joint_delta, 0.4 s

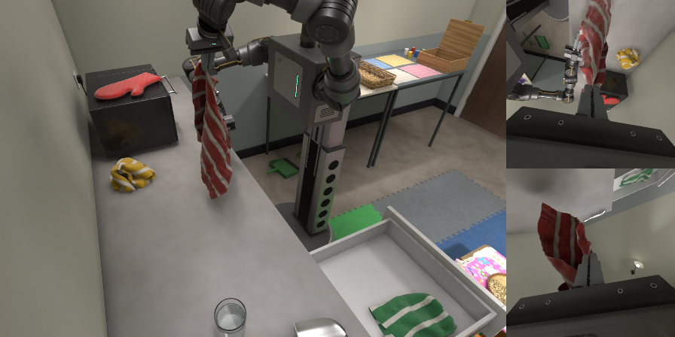R joints 76 26 -100 117 0 -13 -100, 452 109 1105, 15 97 -20, -98 17 11, 2. L joints 148 26 -125 72 -69 73 58, 527 201 1438, 0 -52 -85, 100 0 0, 3. Torso joints 808. Camera 766 1016 1739, -33 -70 -63, -90 43 0

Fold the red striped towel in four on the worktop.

R613549500540402594659498 L497536475523502487468497
